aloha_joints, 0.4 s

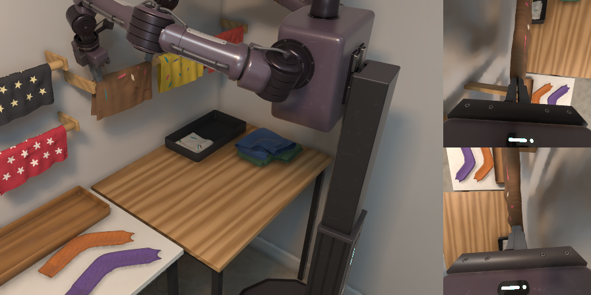R joints 111 8 -105 59 -70 22 62, 645 10 1294, 23 24 -94, 97 -11 21, 0. L joints 112 29 -112 53 -75 32 20, 670 226 1291, 17 -28 -94, -97 11 -21, 3. Torso joints 943. Base. Camera -278 1060 1822, 43 -72 -54, -85 -52 3
[1.948, 0.503, -1.954, 0.929, -1.307, 0.566, 0.354, 0.03, 1.938, 0.133, -1.838, 1.037, -1.214, 0.378, 1.077, 0.00, 0.943, 0.000, 0.000, 0.000]

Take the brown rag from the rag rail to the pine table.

[1.975, 0.493, -2.010, 0.934, -1.274, 0.607, 0.384, 0.18, 1.945, 0.117, -1.844, 1.013, -1.222, 0.386, 1.072, 0.18, 0.945, 0.000, 0.000, 0.000]
